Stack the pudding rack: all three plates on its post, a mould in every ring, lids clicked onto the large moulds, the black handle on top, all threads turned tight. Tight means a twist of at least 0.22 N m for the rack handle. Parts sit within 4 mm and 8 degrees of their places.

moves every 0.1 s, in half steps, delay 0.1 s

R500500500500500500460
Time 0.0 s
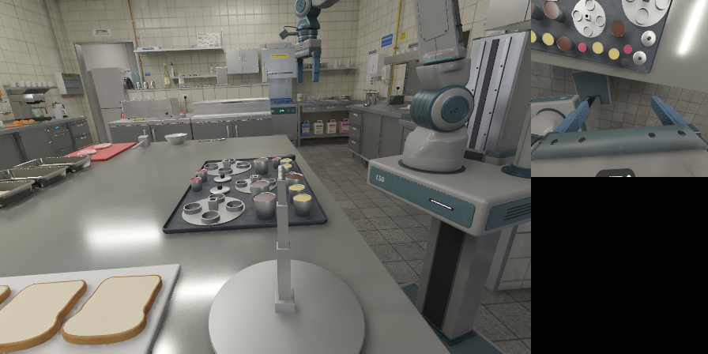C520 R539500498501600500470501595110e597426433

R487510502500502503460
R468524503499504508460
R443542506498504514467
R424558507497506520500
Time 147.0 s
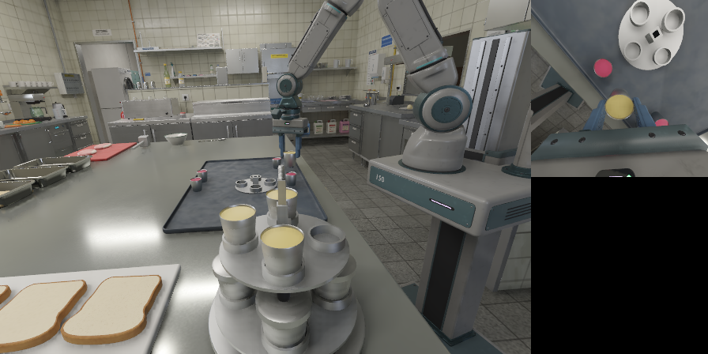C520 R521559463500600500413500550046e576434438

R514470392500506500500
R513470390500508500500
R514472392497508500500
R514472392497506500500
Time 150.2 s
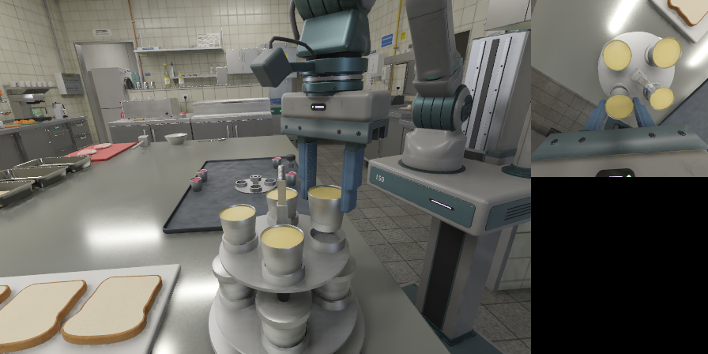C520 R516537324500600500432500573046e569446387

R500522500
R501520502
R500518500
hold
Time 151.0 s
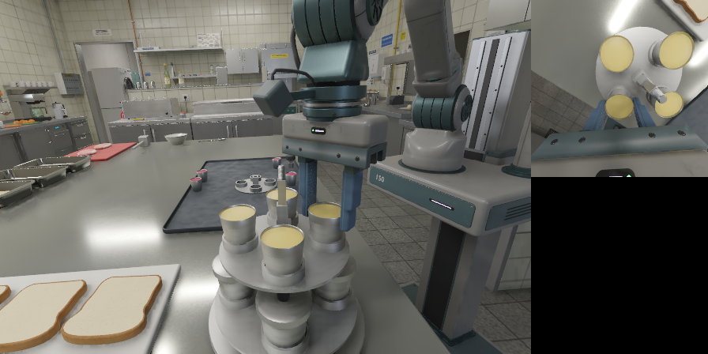C520 R516543324500600500432500573046e567448386

hold
hold
R501494502
R506474505
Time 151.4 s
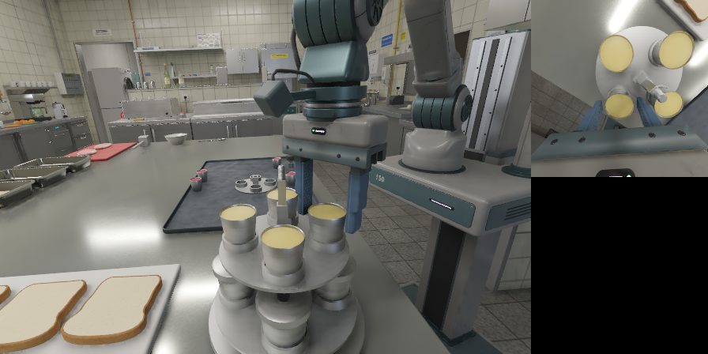C520 R516543324500600500432500573060e568447386

R514456517500502500500
R529464545500508500500
R537486577500514500500
R521506600500518500500
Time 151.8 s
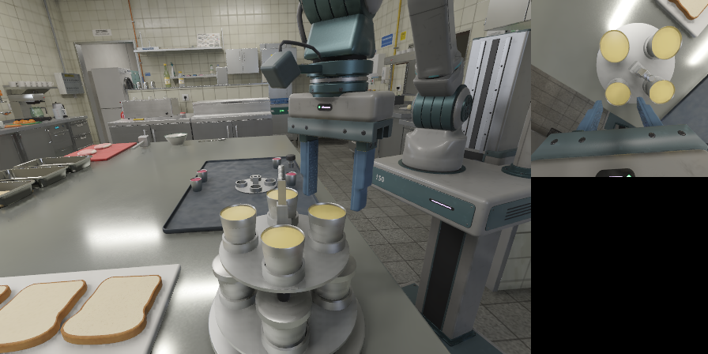C520 R520537331500600500435500576060e574440393

R494516609500520500500
R475524611502520499500
R468524611502518499500
R467524609500518500500
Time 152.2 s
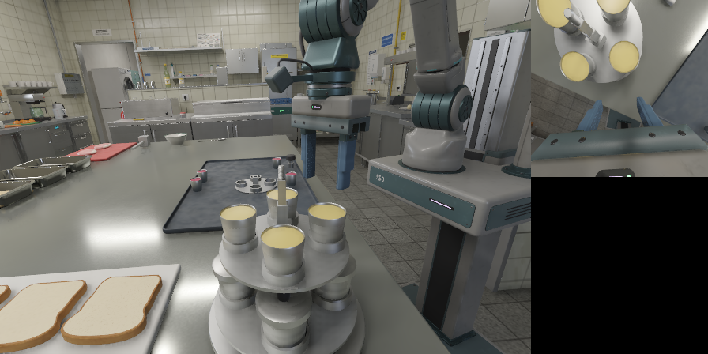C520 R520539350500600500445500583060e577436401

R467524609500518500500
R467524609500516500500
R467522609500516500500
R467522609502518499500
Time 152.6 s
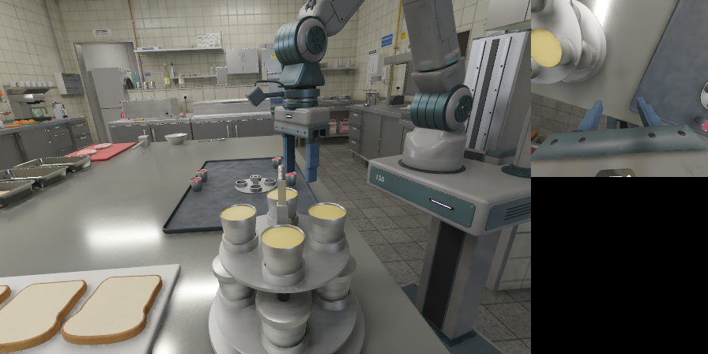C520 R512545376500600499457501590060e575435410

R467524609502518499500
R467526609500516500500
R467524609500516500500
R467524609500518500500
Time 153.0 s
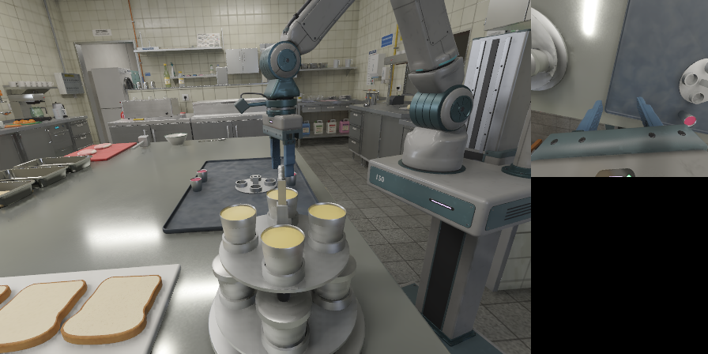C520 R506550399500600499468501595060e571436417

R466524607501518502500
R467524609501516502500
R467522609502516499500
R467522609502518499500
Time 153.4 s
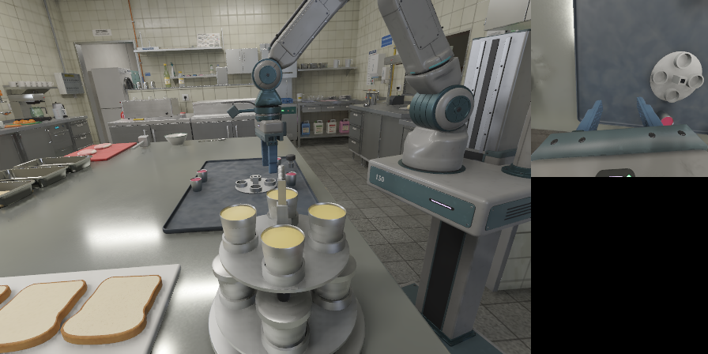C520 R499555422500600499480501598060e564439424

R468524608500518500500
R469526605501518502500
R470530600501516502500
R475538576500512500500
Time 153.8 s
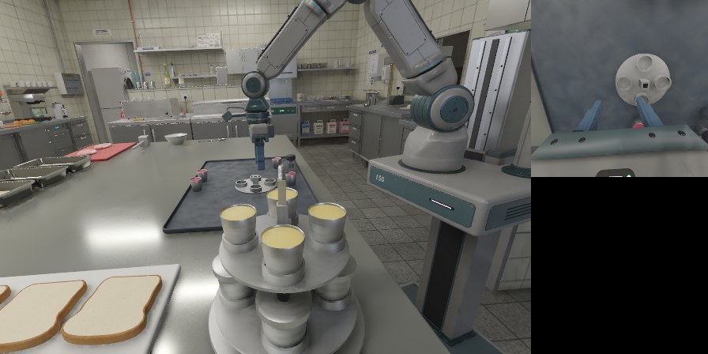C520 R493560442501600500492501600060e558443431

R484542550500508500500
R493528525
R497510507
R500500500
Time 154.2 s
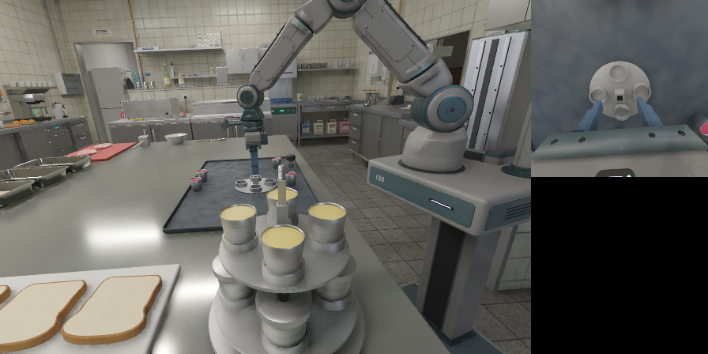C520 R489567453501600499498501600060e552449436

hold
R500500500500500500470
hold
hold
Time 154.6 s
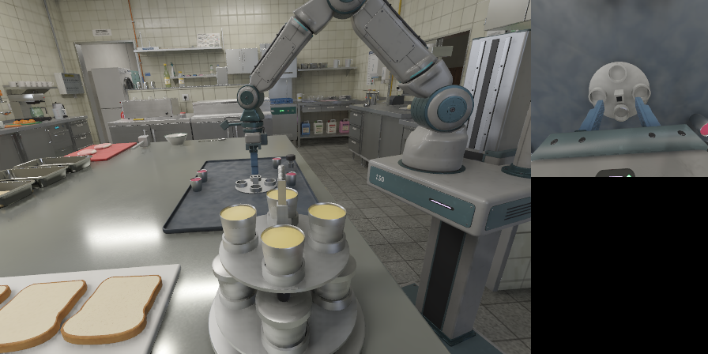C520 R489567454500600500498500600030e552449436

hold
R500502500
R500514500
R500528500
R502534499
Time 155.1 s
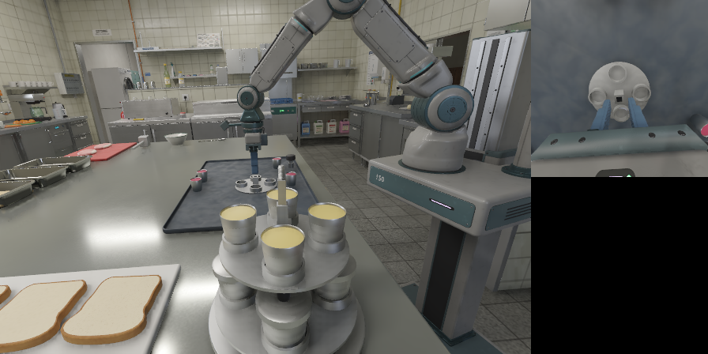C520 R489568454500600500498500600030e551450436

R500530500
R500522500
R500516500
hold
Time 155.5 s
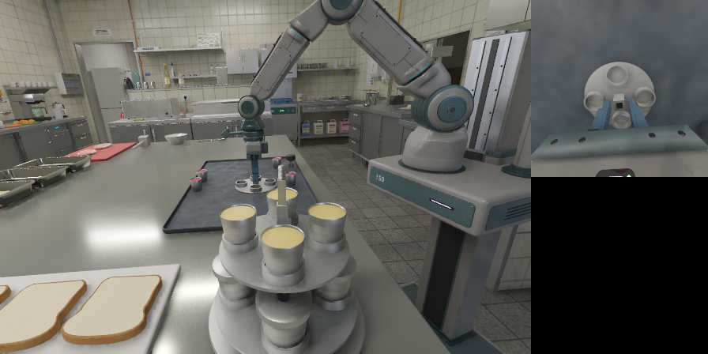C520 R489575453501600500498500600030e548453437

hold
hold
R500500500500498500470
hold
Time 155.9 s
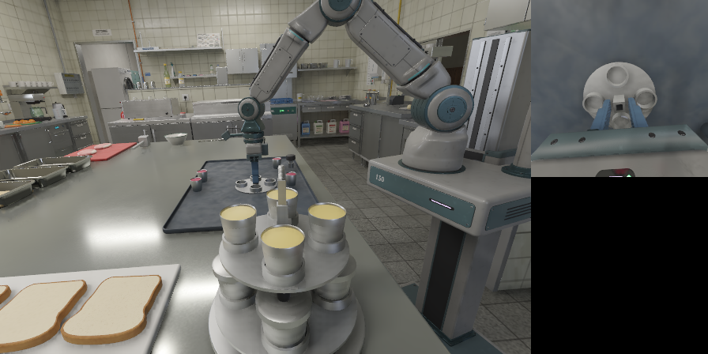C520 R489576453500600500498500600019e548453437

hold
hold
R499488496
R501464487
R504442468500502500500
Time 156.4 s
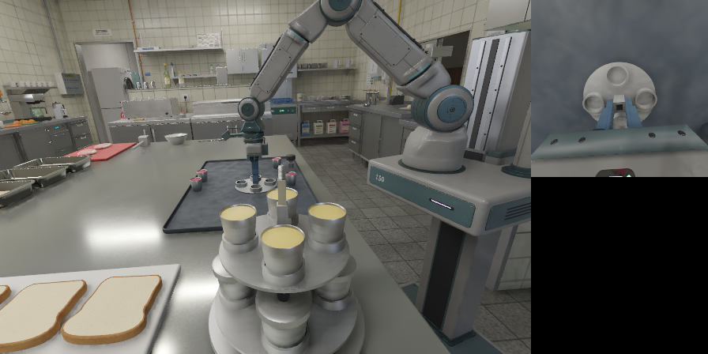C520 R489574453501600499497501600019e549452436

R506432439
R507436417500502500500
R510444403
R512448399500502500500
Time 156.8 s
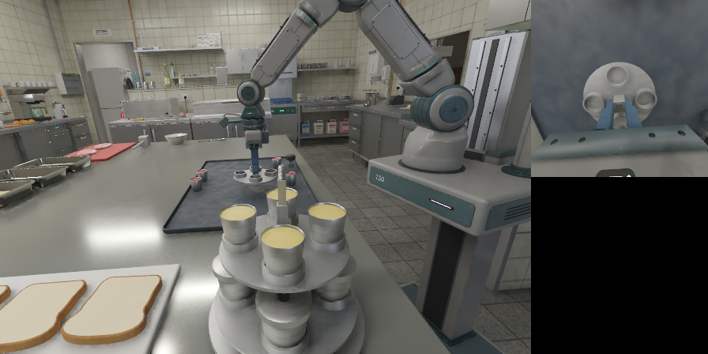C520 R490563442500600500499500600019e555446430

R512448399
R512450399500502500500
R509450398
R509448398499502498500
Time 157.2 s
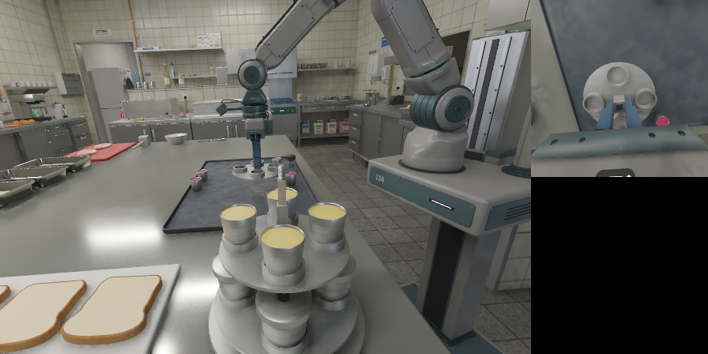C520 R493551418500600500500500600019e564439418

R512448399499502498500
R512448399498502501500
R512450399498502501500
R509450398
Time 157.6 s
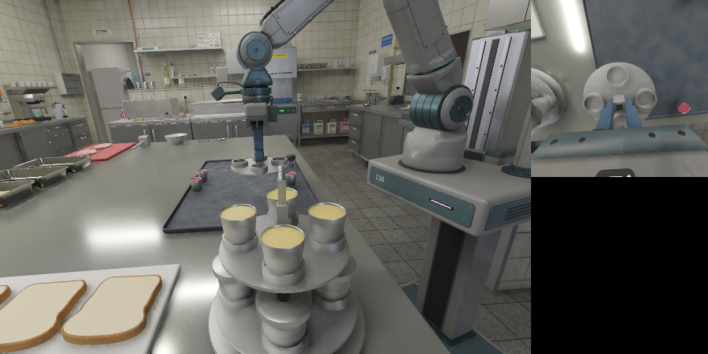C520 R495542399501600500502500600019e569437413

R510450400500502500500
R512450399500502500500
R512450399500502500500
R511450397499502498500
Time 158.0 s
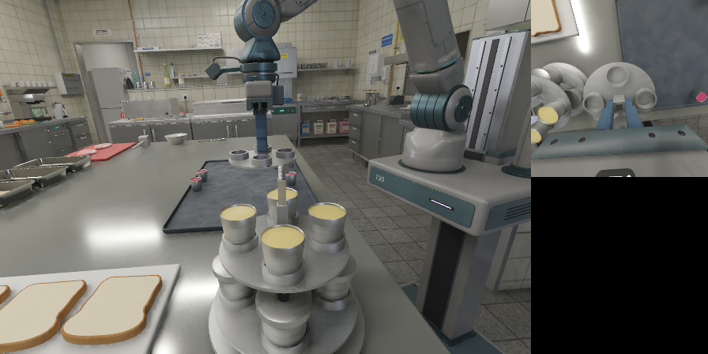C520 R497530376500600500503500600019e572437405

R509450398
R510448400498502501500
R511450401
R512450399500502500500
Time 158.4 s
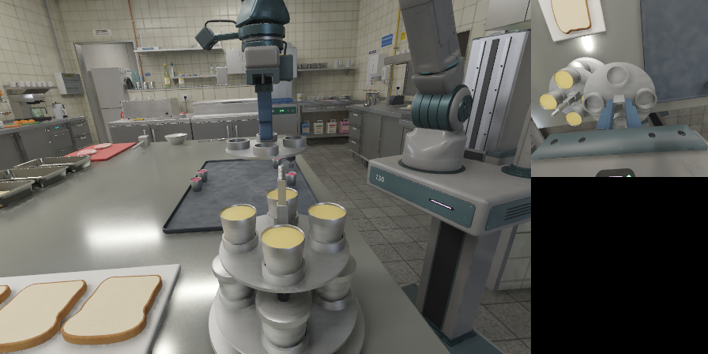C520 R498521357501600500505500600019e572439399

R512450399500502500500
R510460403500502500500
R511478411
R508506431500502500500
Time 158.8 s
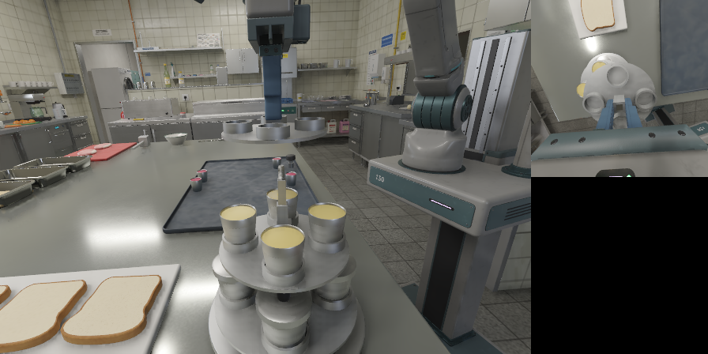C520 R501510333500600500506500600019e569446387

R504536458
R502540482
R499522496497500500500
hold
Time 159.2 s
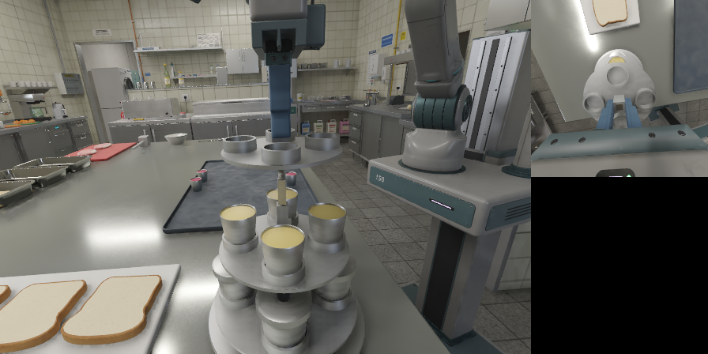C520 R501516325500600500507500600019e567449383

hold
hold
R501504502501500502500
R501512502
